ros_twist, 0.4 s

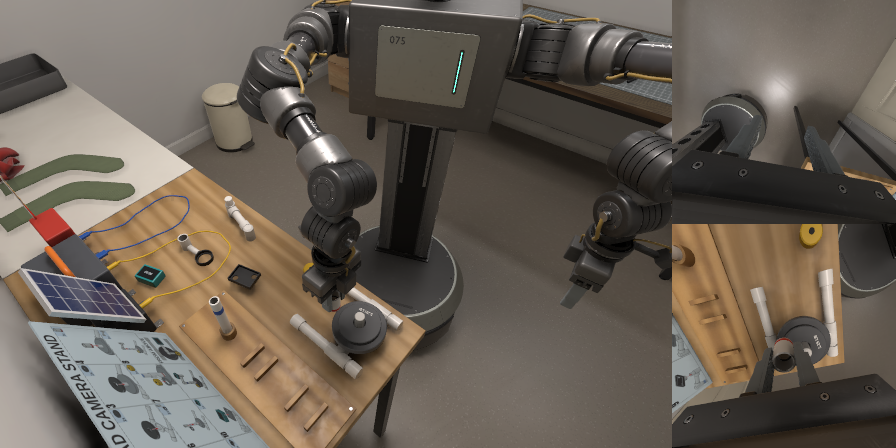R 615 -61 909, 0 -1 -100, -92 40 0, 27. L 480 374 944, 0 0 -100, 95 -31 0, 60. Base. Camera 1013 90 1587, -64 -23 -73, -31 95 -2

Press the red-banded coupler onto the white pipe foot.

right_twist: {linear: {x: -0.021, y: 0.102, z: -0.050}, angular: {x: 0.00, y: 0.00, z: 0.00}}
right_gripper: {position: 0.000}
left_twist: {linear: {x: 0.000, y: 0.000, z: 0.000}, angular: {x: 0.00, y: 0.00, z: 0.00}}
left_gripper: {position: 0.060}
cmd_vel: {linear: {x: 0.000, y: 0.000}, angular: {z: 0.000}}
